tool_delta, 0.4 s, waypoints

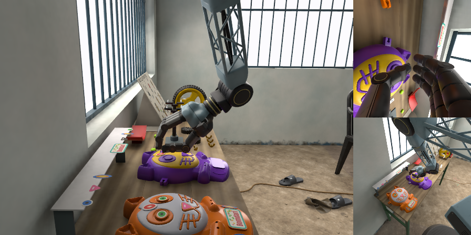R -36 295 794, -77 64 0, -64 -77 1, 3, tips 0 -14 176, 30 12 178, 0 12 178, -30 12 178. Camera 1168, 0 25 97, 100 -1 0

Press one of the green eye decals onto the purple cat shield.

R487495498505500500501t500500500i500500500m500500500r500500500
